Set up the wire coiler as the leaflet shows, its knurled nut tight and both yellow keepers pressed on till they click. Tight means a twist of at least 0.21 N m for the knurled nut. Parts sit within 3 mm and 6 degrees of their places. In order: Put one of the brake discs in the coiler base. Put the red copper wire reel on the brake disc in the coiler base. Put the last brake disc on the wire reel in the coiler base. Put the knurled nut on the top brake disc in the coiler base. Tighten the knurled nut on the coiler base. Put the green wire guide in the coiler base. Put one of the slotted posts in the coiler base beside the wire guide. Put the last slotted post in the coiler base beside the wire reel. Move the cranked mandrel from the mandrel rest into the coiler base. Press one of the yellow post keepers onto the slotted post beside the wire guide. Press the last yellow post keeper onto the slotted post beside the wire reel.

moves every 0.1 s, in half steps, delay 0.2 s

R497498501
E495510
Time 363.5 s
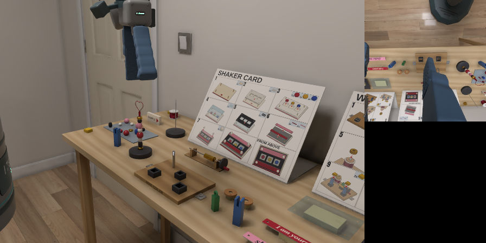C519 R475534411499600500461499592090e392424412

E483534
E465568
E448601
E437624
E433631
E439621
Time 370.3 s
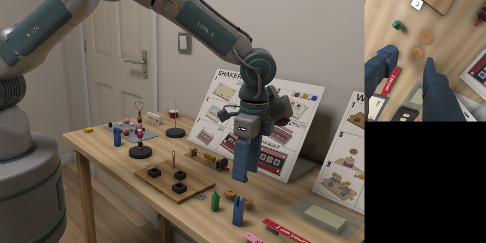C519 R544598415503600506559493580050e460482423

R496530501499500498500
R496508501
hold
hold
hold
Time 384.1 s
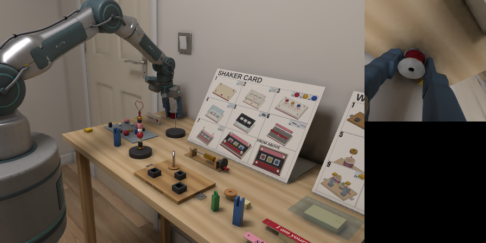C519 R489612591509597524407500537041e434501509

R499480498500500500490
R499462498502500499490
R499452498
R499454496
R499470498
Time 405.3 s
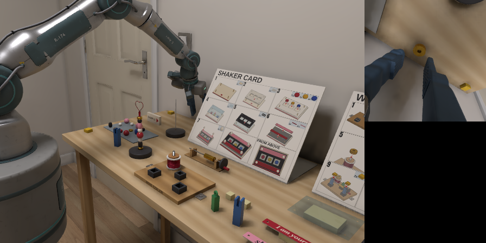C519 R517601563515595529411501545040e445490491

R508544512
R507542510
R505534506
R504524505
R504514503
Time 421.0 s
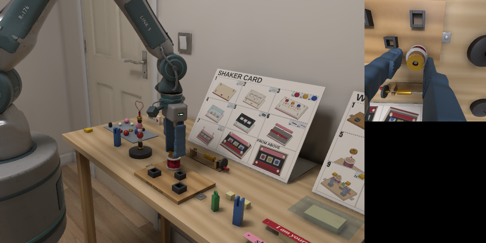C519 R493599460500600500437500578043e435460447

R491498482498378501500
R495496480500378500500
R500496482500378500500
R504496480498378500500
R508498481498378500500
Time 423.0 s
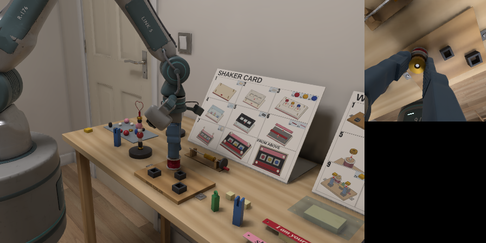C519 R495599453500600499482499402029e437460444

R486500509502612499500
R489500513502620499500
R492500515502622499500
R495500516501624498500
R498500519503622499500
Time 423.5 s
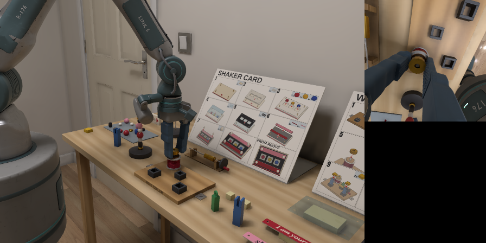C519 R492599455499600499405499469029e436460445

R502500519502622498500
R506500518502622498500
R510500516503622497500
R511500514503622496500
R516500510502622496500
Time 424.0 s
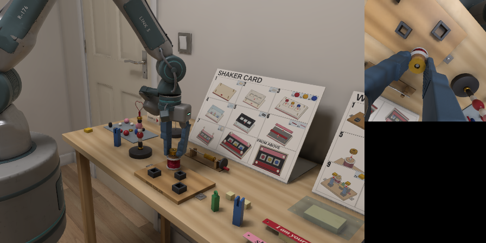C519 R493600458499600500429499571029e436460447

R516500508501622496500
R518500504500622496500
R518500500500622498500
R518500496500622498500
R517500493500622498500
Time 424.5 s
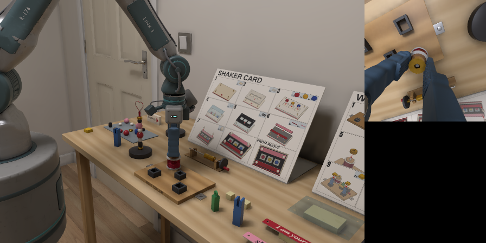C519 R496600460499600500520500598029e438462447

R515500489499622498500
R512500486499622498500
R509500484498622499500
R505500482498622499500
R501500484498622499500
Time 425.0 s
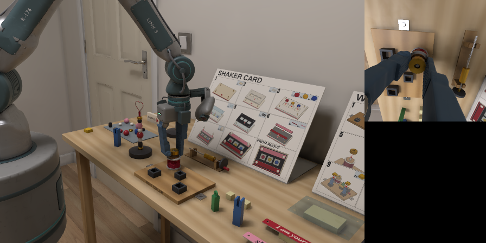C519 R499600457499600501599501517029e439462446

R497500484498622500500
R494500485498622500500
R490500487500620500500
R491500489500606500500
R490500493500586500500
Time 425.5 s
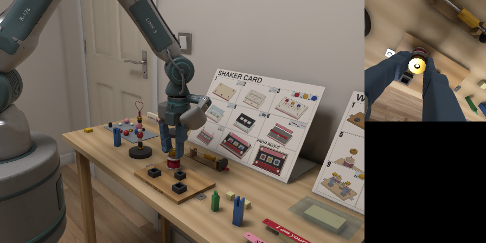C519 R498600454500600501569500428029e439462444

R493500496500550500500
hold
hold
hold
R498500499500500500515
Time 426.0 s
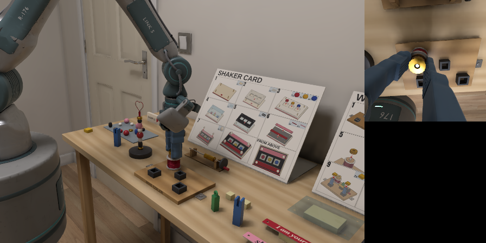C519 R497600453500600500535500406029e438461444

hold
hold
hold
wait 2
R501498498500484500500
R507498498498454499500
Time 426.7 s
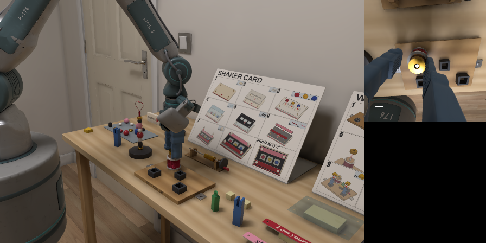C519 R497600453500600500536500407044e438461444

R511498500498420499500
R511498508500396500500
R510496513500382500500
R507496518500378500500
R501496520499378498500
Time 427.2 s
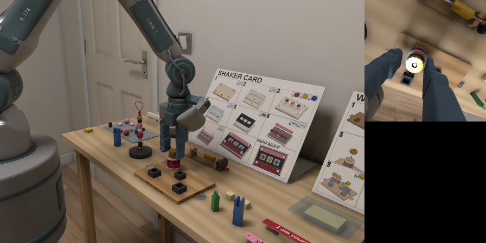C519 R500600454500600500593500463044e440462444

R498496521499378498500
R493496520500378500500
R491496517500378500500
R488498514500378500500
R484496513500378500500
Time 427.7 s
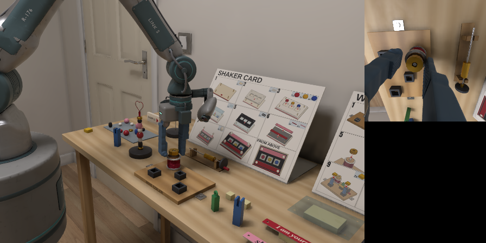C519 R500600459500600500582500557044e439462447

R480496510500378500500
R478496506500378500500
R479498500500380500500
R480498496500380500500
R481498491500378500500
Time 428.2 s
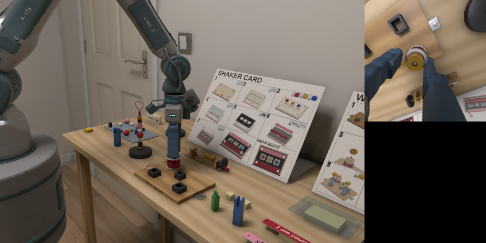C519 R495599461500600500477500597044e437461448

R481496487500378500500
R484496485499378502500
R489496483499378501500
R494498483498378501500
R497498480500378500500
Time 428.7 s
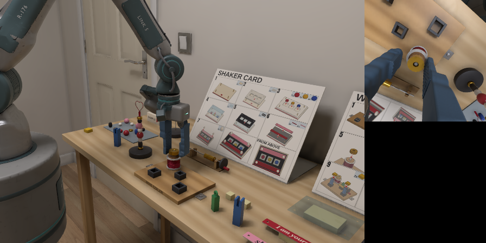C519 R492599457500600500403500523044e435459446

R500498480500378500500
R504496480498378500500
R509496484498378499500
R513498487498378499500
R513498493500388500500
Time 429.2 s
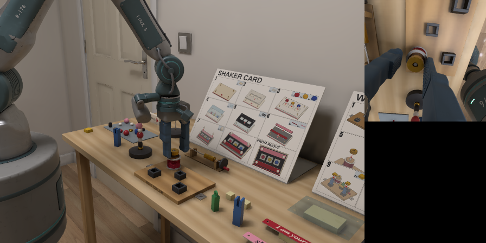C519 R493599453500600500427500432044e435459444

R512498499500404500500
R510500504497432499500
R503504503498468499500
R499504504500492500460
R498502502500500500460
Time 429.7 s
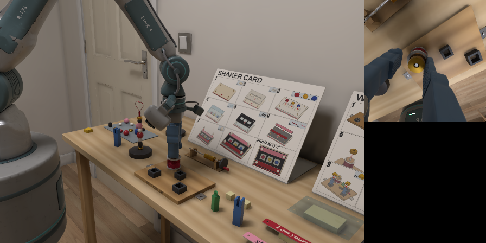C519 R496600452500600500490500400044e437461444

R498500502500502500460
R498500502500502500466
hold
hold
R496500500502518498500
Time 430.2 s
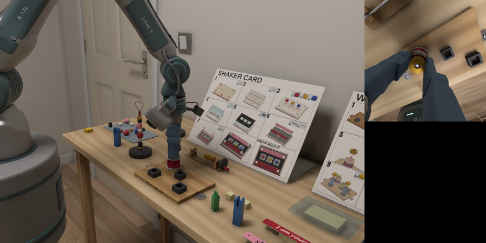C519 R496600453499600500490499400029e437461444

R492500503502548498500
R488500504502580500500
R487500507502604500500
R487500510502618499500
R490500514502624499500
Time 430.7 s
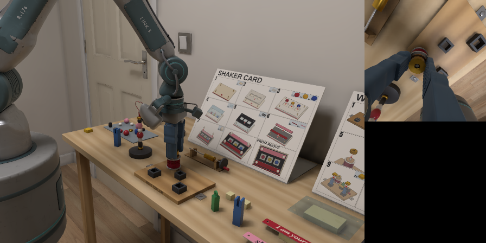C519 R494600453500600499444499417029e436460444

R493500516503624500500
R497500517504624498500
R501500517503624497500
R504500517502624498500
R508500515502624498500
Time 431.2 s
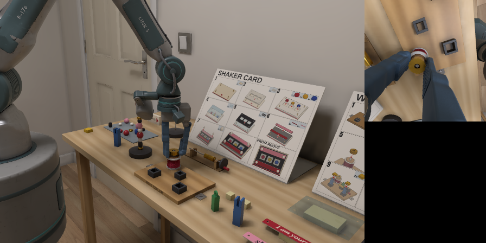C519 R492600457499600499403499523029e436460446

R512500515501624497500
R515500512501626497500
R517500509501626496500
R518500505501624496500
R519500501500624496500
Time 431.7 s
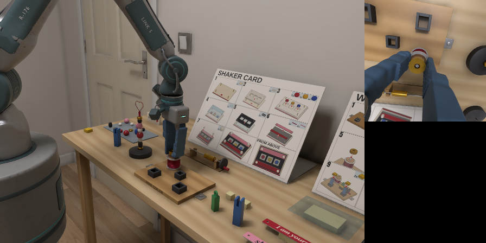C519 R495600460498600501476499597029e437461447

R519500497499624496500
R517500493498626498500
R515500489498626499500
R513500486497624499500
R511500485497624500500
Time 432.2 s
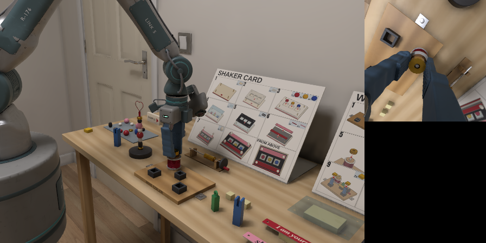C519 R498600459499600501575500566029e439462447

R507500483498624499500
R503500482498626499500
R499500482498626502500
R495500482498624502500
R491500484501624502500
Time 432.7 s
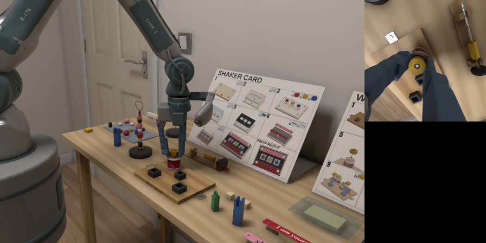C519 R499600456501600501596500474029e439462445

R489500488501616502500
R489502491500600503500
R489502494500570503500
R493502496501536503500
hold
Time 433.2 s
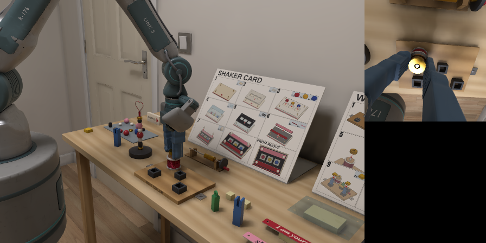C519 R498600453501600499540499408029e438461444

hold
R498502499502502501514
hold
hold
R496502499
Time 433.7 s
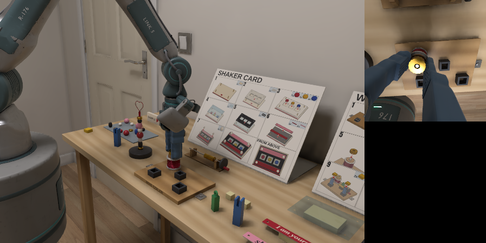C519 R497600453501600500535500406043e438461444

R498502499500496500500
R503502497500470500500
R510502497499438502500
R513502502499408502500
R513502509498388499500
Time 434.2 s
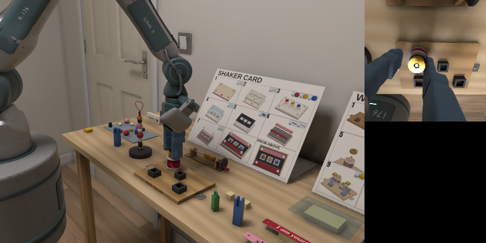C519 R499600453499600500561500421043e439462444

R507498515500380497500
R503494519500378500500
R499494520500378500500
R497498521500378500500
R491498519500378498500
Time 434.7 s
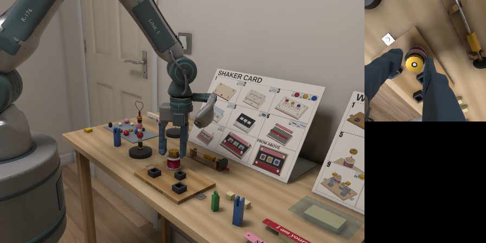C519 R501600456499600500600501506043e440463446

R489496518500378500500
R483496514500378500500
R482496511500378500500
R479496505500378500500
R479496502500378500500
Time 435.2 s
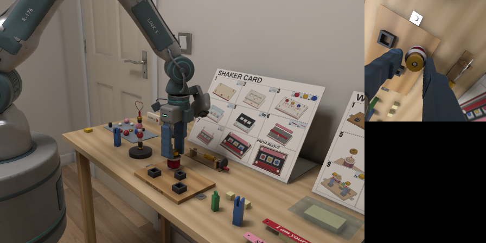C519 R497600461500600500530500595043e438462448

R479498498500378500500
R478498495500378500500
R482496489499378502500
R484496487499380502500
R487498484500380500500
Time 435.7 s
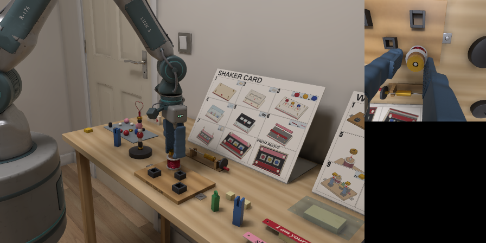C519 R493600459500600500429500570043e436460447

R491498482500378500500
R495498480498378501500
R497498480498378500500
R502498480498378500500
R506496481498378500500
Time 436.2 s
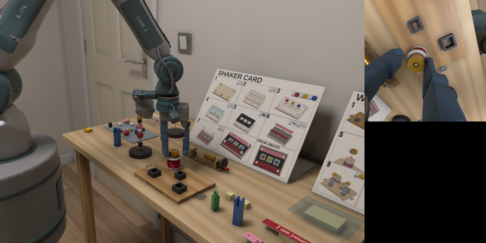C519 R492600455500600500402500480043e435459445

R511496485498378499500
R513496490500380500500
R515498496498394501500
R513498502498416501500
R506502505499452498500
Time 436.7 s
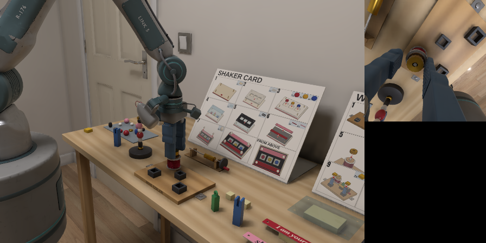C519 R495599452500600500469500405043e437460443

R501504504500482498460
R498504502500498500460
R498504502500500500460
R498502500500502500469
hold
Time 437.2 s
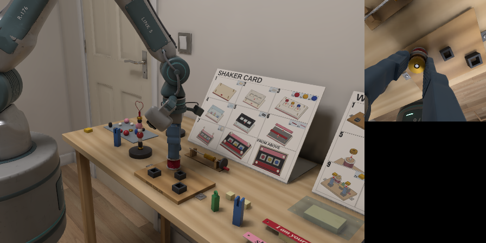C519 R496600452500600500491500400029e438461444

hold
R496502500502506500500
R494502501502532500500
R490502503502564500500
R487502504502596500500
R486502509502614499500
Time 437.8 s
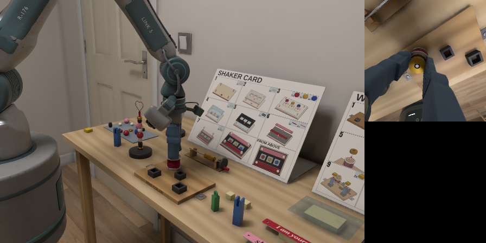C519 R495600453500600499477499403029e437461444

R488502511502622499500
R490502513502624499500
R493502515502624497500
R499502517502624496500
R502502517503626497500
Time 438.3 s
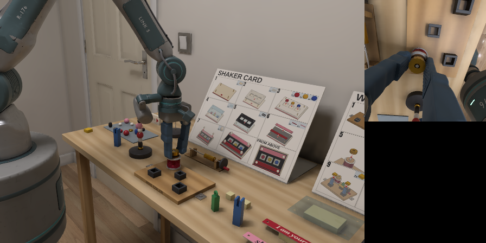C519 R492600455499600499405499468029e436460445

R506502516502626496500
R509502514501624496500
R513502514502624495500
R516502511502626496500
R518502507501626496500
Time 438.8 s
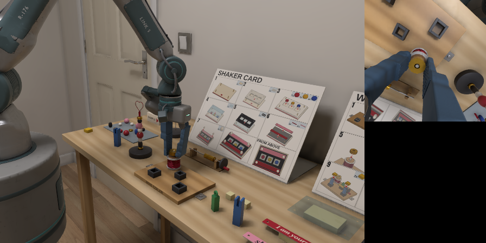C519 R493600458498600500428499570029e437461447

R519502503500624496500
R519502499499624496500
R518502495498626496500
R517502491498626498500
R514502487497624499500
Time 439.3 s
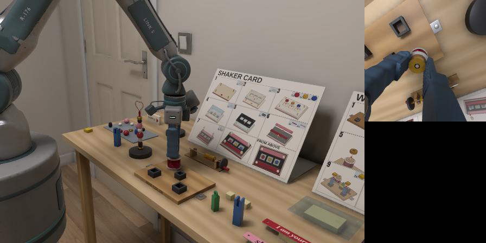C519 R497600460499600501540499592029e438462447

R511502485497624500500
R507502483497626500500
R504502480497626501500
R500502479498626501500
R497502480498624502500
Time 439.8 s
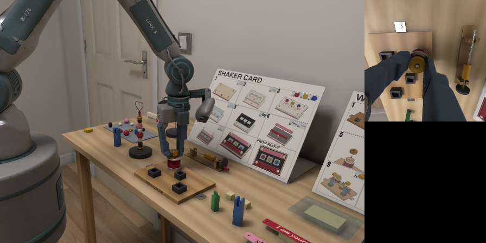C519 R499600457501600501600499507029e439462445

R493502483498624502500
R490502485500622504500
R487502487501608504500
R489502492501588504500
R492502494501554503500
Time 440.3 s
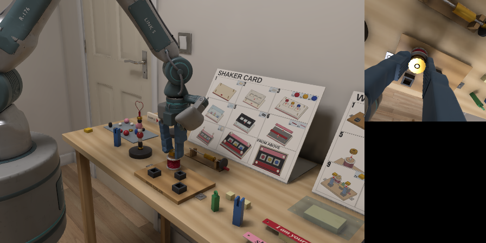C519 R498600454501600500562499422029e438461444

hold
hold
hold
R496502499502504501514
hold
hold
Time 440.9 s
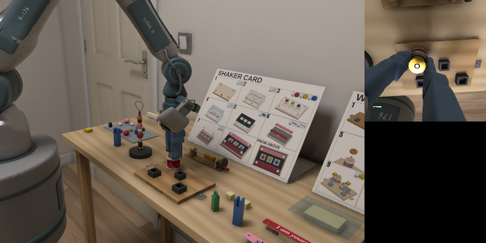C519 R497600453501600499536499407029e438461444

hold
hold
hold
R499502497499484502500
R506502496499454502500
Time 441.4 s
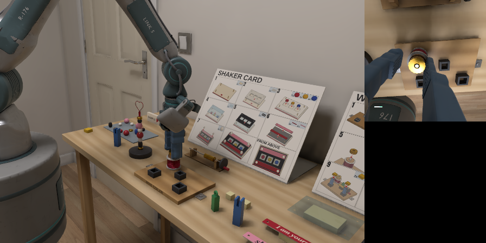C519 R497600453501600500535500406043e438461444

R512502498500420500500
R513502505500396500500
R510500513500384500500
R505496519499378498500
R501496520499378498500
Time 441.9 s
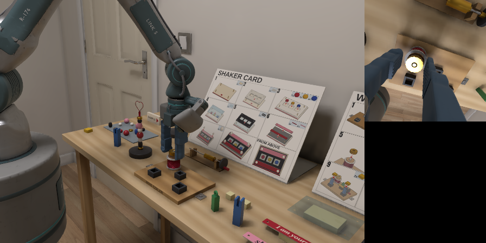C519 R500601453499600500582501443043e440463444

R497496519500378500500
R495496518500378500500
R491498519500378500500
R487498516500378500500
R482496512500378500500
